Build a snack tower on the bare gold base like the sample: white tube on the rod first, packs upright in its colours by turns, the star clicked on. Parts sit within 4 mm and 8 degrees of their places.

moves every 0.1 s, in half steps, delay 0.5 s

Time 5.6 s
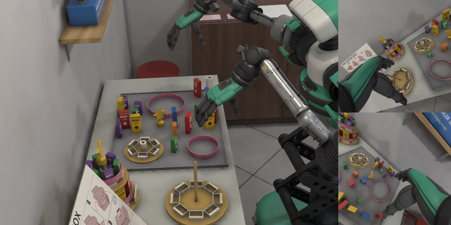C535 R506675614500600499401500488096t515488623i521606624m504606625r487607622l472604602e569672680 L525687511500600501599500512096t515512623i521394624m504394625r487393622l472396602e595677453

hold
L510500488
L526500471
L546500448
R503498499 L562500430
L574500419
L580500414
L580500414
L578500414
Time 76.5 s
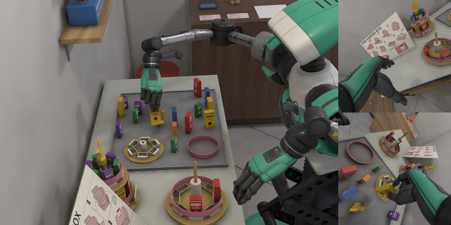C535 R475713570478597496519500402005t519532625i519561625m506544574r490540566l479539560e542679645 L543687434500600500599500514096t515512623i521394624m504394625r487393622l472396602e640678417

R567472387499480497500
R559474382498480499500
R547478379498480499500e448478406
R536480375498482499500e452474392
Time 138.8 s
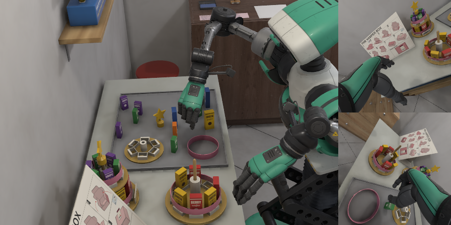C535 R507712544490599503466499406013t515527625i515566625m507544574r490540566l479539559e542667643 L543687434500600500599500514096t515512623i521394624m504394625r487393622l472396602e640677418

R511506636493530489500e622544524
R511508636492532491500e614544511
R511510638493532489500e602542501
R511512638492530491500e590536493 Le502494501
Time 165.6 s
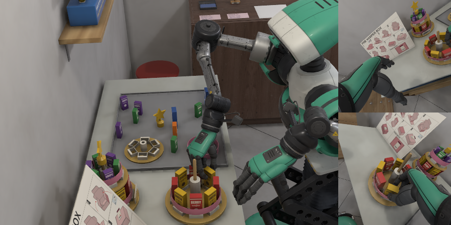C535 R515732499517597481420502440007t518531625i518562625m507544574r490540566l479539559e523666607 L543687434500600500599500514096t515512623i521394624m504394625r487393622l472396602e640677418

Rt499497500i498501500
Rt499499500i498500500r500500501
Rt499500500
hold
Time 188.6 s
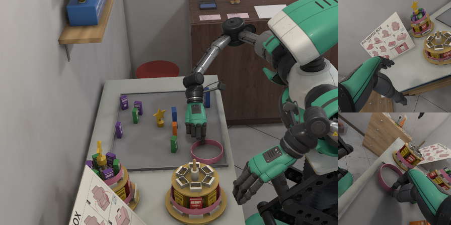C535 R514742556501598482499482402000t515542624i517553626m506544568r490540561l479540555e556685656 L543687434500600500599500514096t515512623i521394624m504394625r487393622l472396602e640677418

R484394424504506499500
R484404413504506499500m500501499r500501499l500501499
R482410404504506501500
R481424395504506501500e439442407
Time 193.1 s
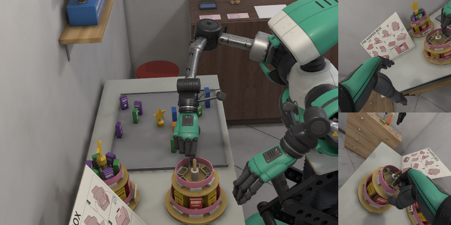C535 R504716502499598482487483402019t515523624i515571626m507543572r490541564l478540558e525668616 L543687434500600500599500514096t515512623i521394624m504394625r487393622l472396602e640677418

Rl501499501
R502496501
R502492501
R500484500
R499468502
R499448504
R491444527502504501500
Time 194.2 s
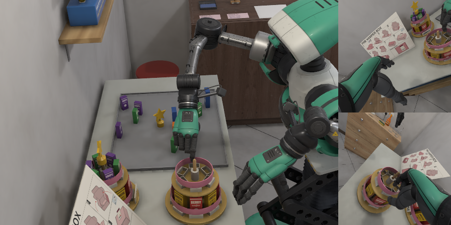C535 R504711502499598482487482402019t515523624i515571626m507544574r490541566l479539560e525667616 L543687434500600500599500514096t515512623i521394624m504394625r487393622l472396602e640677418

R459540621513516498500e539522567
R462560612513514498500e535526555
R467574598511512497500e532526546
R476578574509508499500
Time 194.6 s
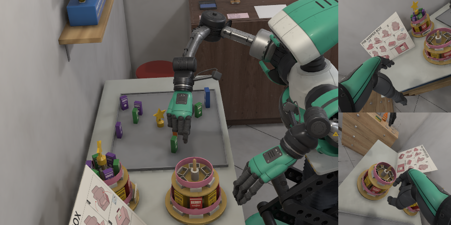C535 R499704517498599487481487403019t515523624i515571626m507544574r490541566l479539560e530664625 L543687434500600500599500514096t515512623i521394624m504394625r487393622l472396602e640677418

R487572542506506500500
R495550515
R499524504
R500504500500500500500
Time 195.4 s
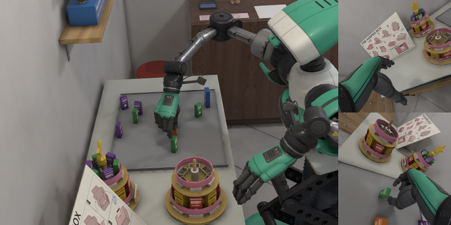C535 R488727550499600500466499406019t515523624i515571626m507544574r490541566l479539560e541673643 L543687434500600500599500514096t515512623i521394624m504394625r487393622l472396602e640677418

R500518500
R500520500
R502522501
R502520501
R500518500
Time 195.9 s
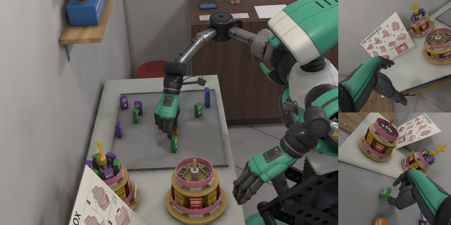C535 R488728550499600499466499406019t515523624i515571626m507544574r490541566l479539560e541673644 L543687434500600500599500514096t515512623i521394624m504394625r487393622l472396602e640677418

R500512500
R500506500
hold
hold
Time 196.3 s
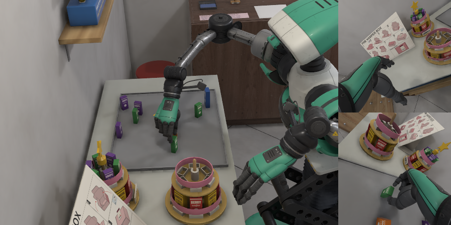C535 R488733550499600499466499406019t515523624i515571626m507544574r490541566l479539560e540675643 L543687434500600500599500514096t515512623i521394624m504394625r487393622l472396602e640677418

hold
Rt503505500i501498500
Ri502495499
Rt503505500
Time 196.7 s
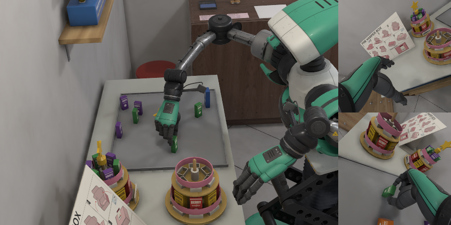C535 R488735550499600500466499406019t515523624i515571626m507544574r490541566l479539560e540676643 L543687434500600500599500514096t515512623i521394624m504394625r487393622l472396602e640677418

Ri501495499
Rt501504500i501495499
Rt501506500
Rt501507499i501496499
Rt501507499
hold
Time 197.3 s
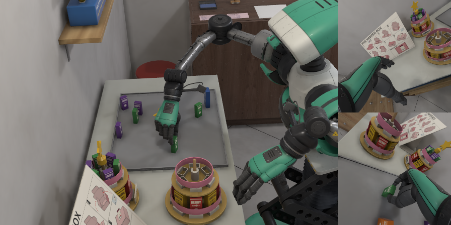C535 R488735550499600500466499406014t518527624i517568625m507544574r490541566l479539560e540676643 L543687434500600500599500514096t515512623i521394624m504394625r487393622l472396602e640677418

Rt502505499
hold
hold
R501474498
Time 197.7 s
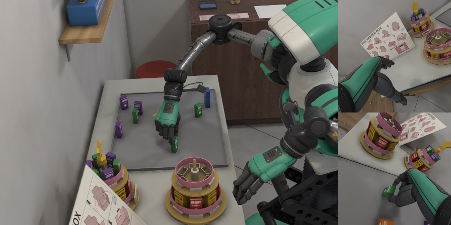C535 R488735550499600500466499406012t519528625i518567625m507544574r490541566l479539560e540676643 L543687434500600500599500514096t515512623i521394624m504394625r487393622l472396602e640677418

R502442492
R510410476500502500500e495462488
R516396455500504500500e487450475
R524394432500504500500e479448462
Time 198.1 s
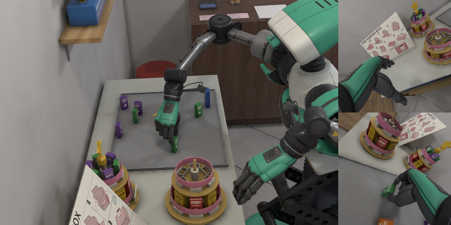C535 R488735550499600500466499406012t520528625i518568625m507544574r490541566l479539560e540676643 L543687434500600500599500514096t515512623i521394624m504394625r487393622l472396602e640677418

R530402419500506500500e474450450
R534412408500506500500e473444439
R535422402500508500500e472444428
R538432395498508499500e476446423
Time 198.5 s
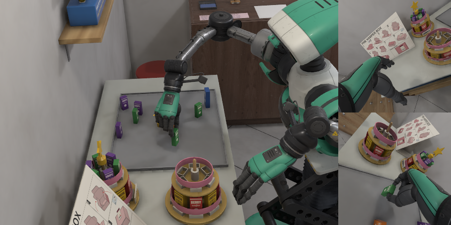C535 R489721547499600499465499406012t520528625i518567625m507544574r490541566l479539560e540672643 L543687434500600500599500514096t515512623i521394624m504394625r487393622l472396602e640677418

R539436391498508499500e479448414
R542450387498508499500e482454404
R541456383498508499500e490454398
R542470381498508499500e498458394
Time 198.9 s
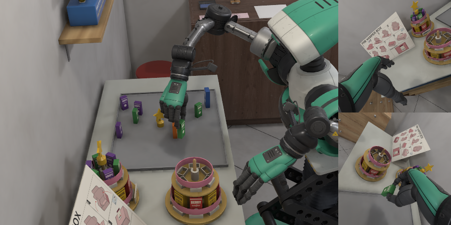C535 R496702529499600500462499408012t520528625i518567625m507544574r490541566l479539560e535661633 L543687434500600500599500514096t515512623i521394624m504394625r487393622l472396602e640677418

R542488387498508499500e502468396
R534522412499506502500
R520552443499504502500
R509566473
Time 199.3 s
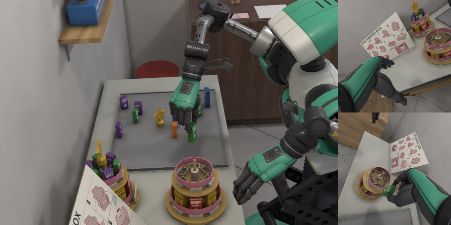C535 R505690506500600499456499410012t520528625i518567625m507544574r490541566l479539560e531650615 L543687434500600500599500514096t515512623i521394624m504394625r487393622l472396602e640677418

R502560494498502499500
R499536502
hold
hold
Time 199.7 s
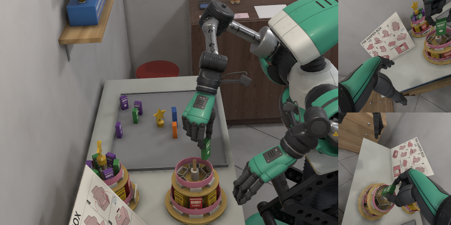C535 R513690485500600499452500412012t520528625i518567625m507544574r490541566l479539560e531643594 L543687434500600500599500514096t515512623i521394624m504394625r487393622l472396602e640677418

hold
R497504501504496501500
R496508501506492502500
R497514501506492502500
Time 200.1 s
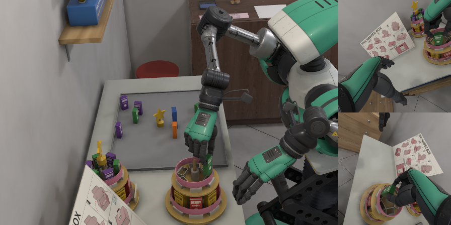C535 R513701483501600499451499413012t520528625i518567625m507544574r490541566l479539560e529647590 L543687434500600500599500514096t515512623i521394624m504394625r487393622l472396602e640677418

R500518500e501500498
R502520501
R504518499
R504516499
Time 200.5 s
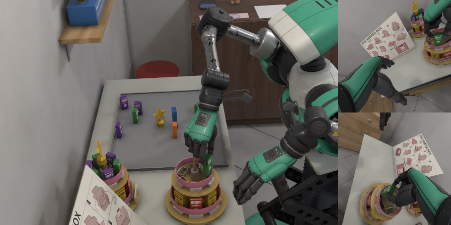C535 R513701483500600500452500412012t520528625i518567625m507544574r490541566l479539560e529647590 L543687434500600500599500514096t515512623i521394624m504394625r487393622l472396602e640677418

R503514499
R500508500
R500506500
R500506500
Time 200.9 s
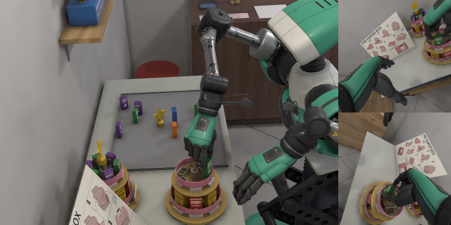C535 R513705483499600502455502411012t520528625i518567625m507544574r490541566l479539560e529648589 L543687434500600500599500514096t515512623i521394624m504394625r487393622l472396602e640677418

R500508500
hold
hold
hold
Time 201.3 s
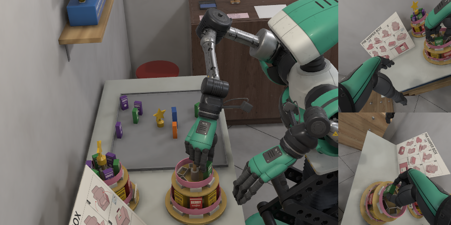C535 R513707483499600502455502411012t520528625i518567625m507544574r490541566l479539560e528648589 L543687434500600500599500514096t515512623i521394624m504394625r487393622l472396602e640677418

R502504501
R502510501
R500512500
R500510500
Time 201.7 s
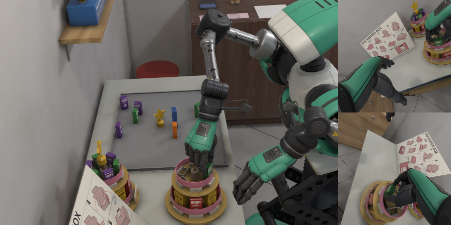C535 R513709483499600502455502411012t520528625i518567625m507544574r490541566l479539560e528649588 L543687434500600500599500514096t515512623i521394624m504394625r487393622l472396602e640677418

R500506500
hold
hold
Rt498500500i500496499
Rt499500500i500499500
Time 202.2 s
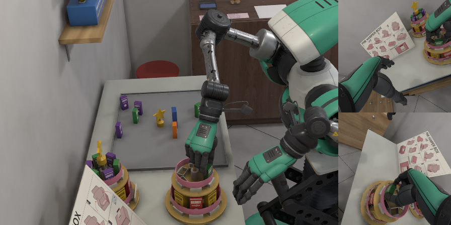C535 R513710483499600502455502411012t520528625i518567625m507544574r490541566l479539560e528650588 L543687434500600500599500514096t515512623i521394624m504394625r487393622l472396602e640677418

Rt501500500i500501500
Rt501500500i500502500
Rt501499500i500502500
Rt500498500i500503500
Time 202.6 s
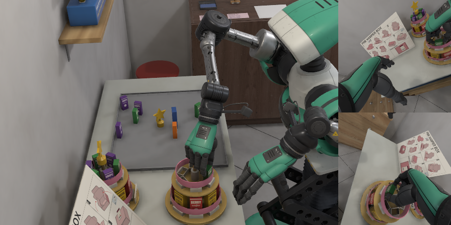C535 R513711483499600502455501411012t520528625i518567625m507544574r490541566l479539560e528650588 L543687434500600500599500514096t515512623i521394624m504394625r487393622l472396602e640677418

Rt500497500
Rt498495499i499502500
Rt496497499i498500500
R500498500i498499500
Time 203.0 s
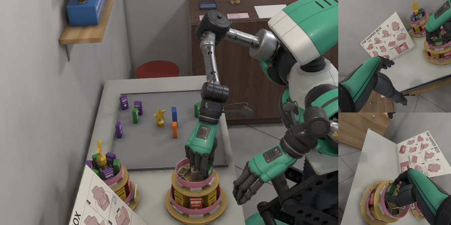C535 R513711483499600502455501411014t520527625i518569625m507544574r490541566l479539560e528650588 L543687434500600500599500514096t515512623i521394624m504394625r487393622l472396602e640677418

Rt497500500
R500496500t498500500
R500490500
R500470500i499500500
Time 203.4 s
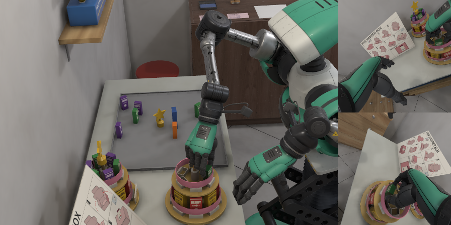C535 R513711483499600502455501411020t519523625i517572625m507544574r490541566l479539560e528650588 L543687434500600500599500514096t515512623i521394624m504394625r487393622l472396602e640677418

R497450503500502500500e509482505
R483442520498508499500e512476523
R468446542498516499500
R446464571497526497500
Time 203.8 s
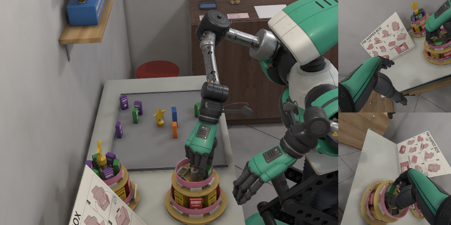C535 R513711483499600502455502411020t516522624i516571625m507544574r490541566l479539560e528650588 L543687434500600500599500514096t515512623i521394624m504394625r487393622l472396602e640677418

R429482591495534494500
R422496601495536494500e508502574
R422500601497536495500e512502569
R424506600497536495500e513506565
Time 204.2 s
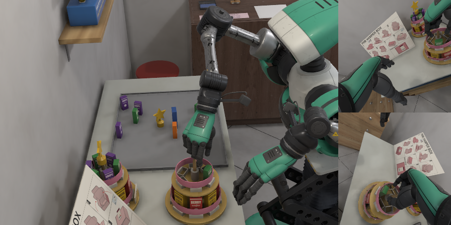C535 R511701485500600501451501413020t515522624i515571625m507544574r490541566l479539560e529647590 L543687434500600500599500514096t515512623i521394624m504394625r487393622l472396602e640677418

R425510598495538496500e512512561
R423514597495538496500e513514557
R422516599494538498500e513514550
R424520600494536498500
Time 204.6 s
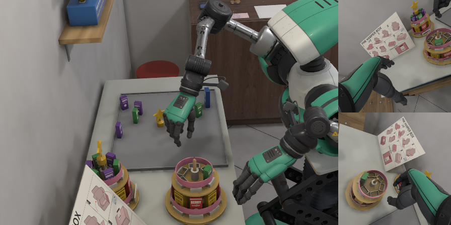C535 R496697504503600498432500426020t515522624i515571625m507544574r490541566l479539560e530646605 L543687434500600500599500514096t515512623i521394624m504394625r487393622l472396602e640677418

R425520598494536498500
R425526598496536499500
R425528596496536499500e510514528
R425530596494536498500
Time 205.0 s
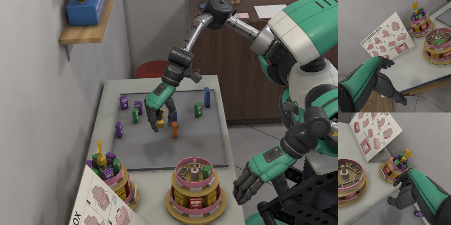C535 R480700524505600493415500447020t515522624i515571625m507544574r490541566l479539560e533648618 L543687434500600500599500514096t515512623i521394624m504394625r487393622l472396602e640677418

R428532595494536500500
R430542593496536501500
R431546591496534501500e495526509
R435556584496532501500e494524505
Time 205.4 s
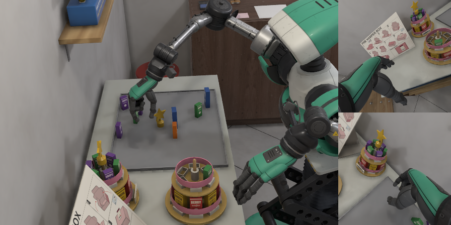C535 R464704545504599487404500471020t515522624i515571625m507544574r490541566l479539560e535653627 L543687434500600500599500514096t515512623i521394624m504394625r487393622l472396602e640677418

R443562574495528503500e491526501
R463562551497518503500e490524499
R481554526499510502500
R494530506
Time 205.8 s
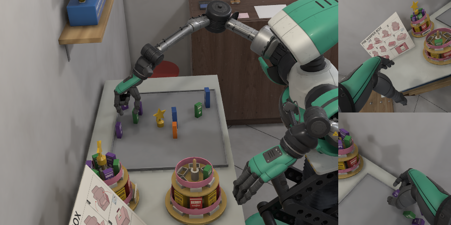C535 R448712564501598482400500497020t515522624i515571625m507544574r490541566l479539560e536658631 L543687434500600500599500514096t515512623i521394624m504394625r487393622l472396602e640677418

R498508499
hold
hold
R502506501t500503500i500497500
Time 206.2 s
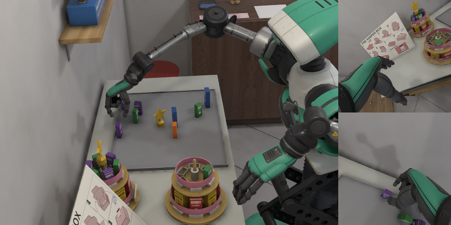C535 R438725577497598479401500513020t515522624i515571625m507544574r490541566l479539560e534663632 L543687434500600500599500514096t515512623i521394624m504394625r487393622l472396602e640677418

R502512501t500505500i500495500
R502518501i500495500
R500520500t500501500i500499500
R500522500t500505499i501495499m500500499r500500499l500500499
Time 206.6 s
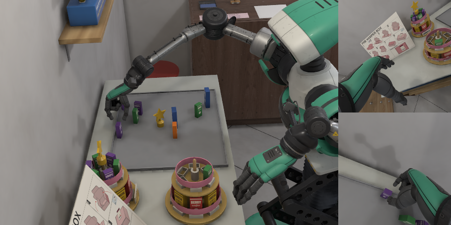C535 R437727578496598479401499515020t515522624i515571625m507544574r490541566l479539560e533664631 L543687434500600500599500514096t515512623i521394624m504394625r487393622l472396602e640677418

R500520500t500501500i500498500m499500500r500499500l500501500
R500516500t500502499i500497499l500501500
R500512500t500506499i500494499m500500498r500500498l500500499
Rt500501500i500499500m500500501r500501500l500499500
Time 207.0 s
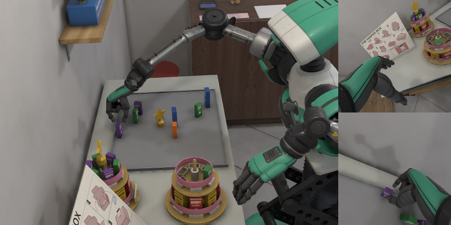C535 R437730578496598479401499515013t515527624i515567625m507544574r490541566l479539560e533665632 L543687434500600500599500514096t515512623i521394624m504394625r487393622l472396602e640677418

Rt500504499i501497499m500500499r500500499l500500499
Rt499497501i499504501m500500501r500500502l500500501
Ri499503501m500500501
hold
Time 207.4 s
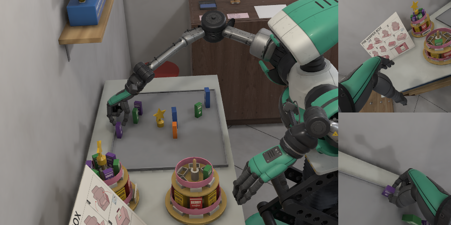C535 R437734578496598479401499515010t516529624i515564625m506544574r490540566l479540559e532667631 L543687434500600500599500514096t515512623i521394624m504394625r487393622l472396602e640677418

Rt503503500i501498500
Ri502495499
R500500500t503504500
Ri501495499
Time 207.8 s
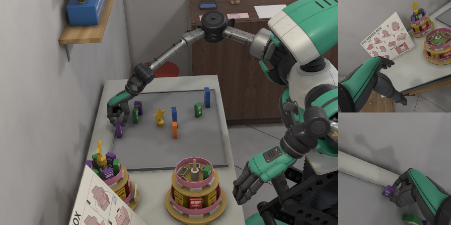C535 R437735578496598479401499515008t515531624i515563625m506544573r490540566l478539559e532667631 L543687434500600500599500514096t515512623i521394624m504394625r487393622l472396602e640677418

Rt501503501i501495499
Rt501504500
Rt501505500i501496499
Rt502506499
Rt501505499
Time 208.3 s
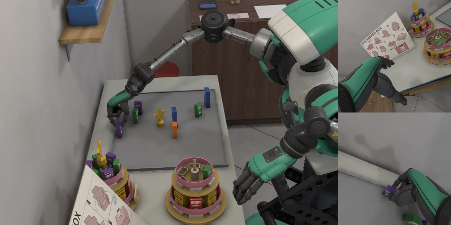C535 R437735578496598479401499515005t518532624i517561625m506544574r490540566l478539560e532667631 L543687434500600500599500514096t515512623i521394624m504394625r487393622l472396602e640677418

Rt501502499
hold
hold
hold
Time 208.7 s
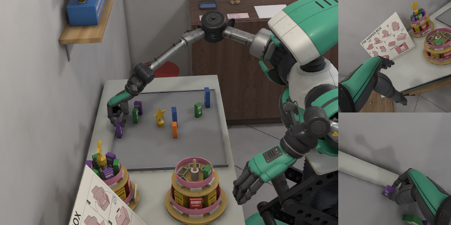C535 R437735578496598479401499515004t518532625i517560625m506544574r490540566l478539560e532667631 L543687434500600500599500514096t515512623i521394624m504394625r487393622l472396602e640677418

R503472497
R507442490500496500500e511474506
R519416468500484500500e512468508
R535408444500472500500e513468504
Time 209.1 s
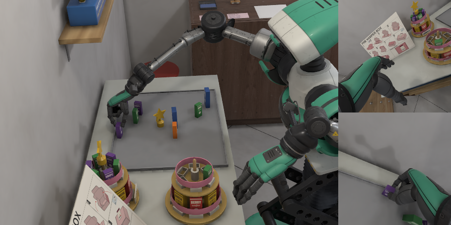C535 R437735578496598479401499515004t519532625i518560625m506544574r490540566l478539560e532667631 L543687434500600500599500514096t515512623i521394624m504394625r487393622l472396602e640677418

R547410425500462500500e510472501
R555420413498456499500e504478495
R558432403498454499500e501480490
R559436399498452499500
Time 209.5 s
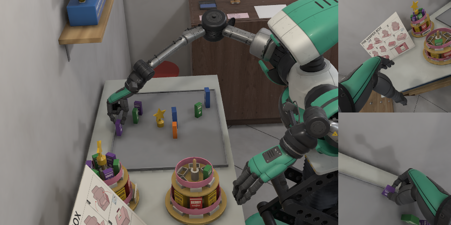C535 R438729577496598479401499514005t519532625i518560625m506544574r490540566l478539560e533665632 L543687434500600500599500514096t515512623i521394624m504394625r487393622l472396602e640677418

R562444398500450500500
R564454397501448498500
R566456393499446497500e481494460
R566458393499446497500e478494451
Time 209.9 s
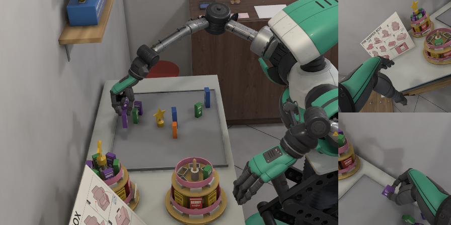C535 R447711563501598479401499489005t519532625i518560625m506544575r490540566l478539560e535659632 L543687434500600500599500514096t515512623i521394624m504394625r487393622l472396602e640677418

R566462393498448499500e476496444
R566466391498448499500e474500435
R567470389500446500500e477502428
R567476389500446500500e476508417
